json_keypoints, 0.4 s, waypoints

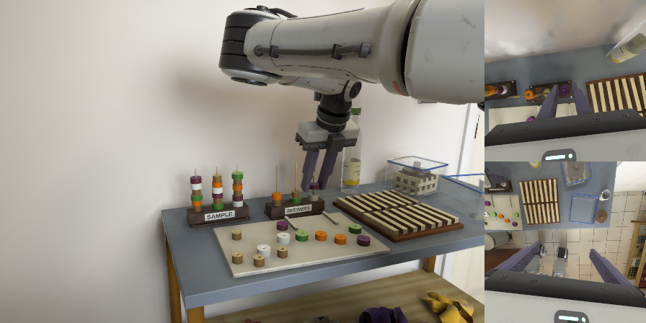R 422 -127 299, 0 0 -100, 0 -100 0, 128. L 614 199 67, 34 6 -94, 19 -98 1, 33. Base. Camera -153 477 343, 96 -13 -26, -14 -99 -1
{"right": {"points": [422.0, -127.0, 419.1, 422.0, -53.0, 299.1, 422.1, -201.0, 299.2]}, "left": {"points": [573.1, 192.1, 179.5, 619.4, 173.3, 67.2, 609.5, 225.4, 66.9]}, "base": [0.0, 0.0, 0.000]}

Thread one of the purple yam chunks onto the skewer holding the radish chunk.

{"right": {"points": [422.0, -127.1, 418.5, 422.0, -53.1, 298.5, 422.0, -201.1, 298.5]}, "left": {"points": [612.6, 201.8, 207.1, 617.7, 174.9, 87.3, 607.9, 227.1, 87.0]}}
